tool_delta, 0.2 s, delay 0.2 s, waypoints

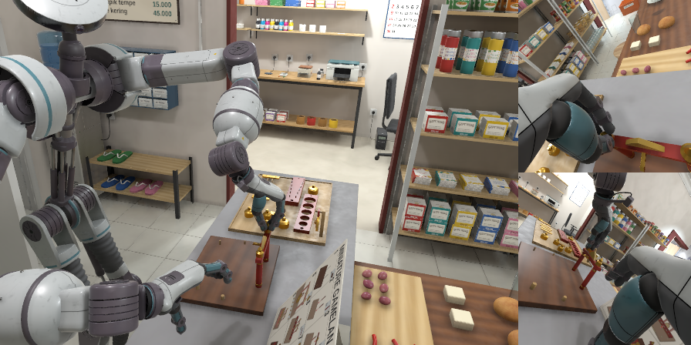R -109 627 670, 33 87 36, 58 -49 65, 119, tips 21 -14 152, 30 130 154, 6 130 154. L 47 605 970, 0 100 1, -91 1 -42, 3, tips 23 -47 152, 33 -67 153, 8 -73 154. Base. Camera 1620, 1 41 91, 100 -4 0

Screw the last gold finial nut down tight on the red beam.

R499501500500500500500t500500500i500500500m500500500 L497499505498501599497t500486495i499504499m500508497 B500500500
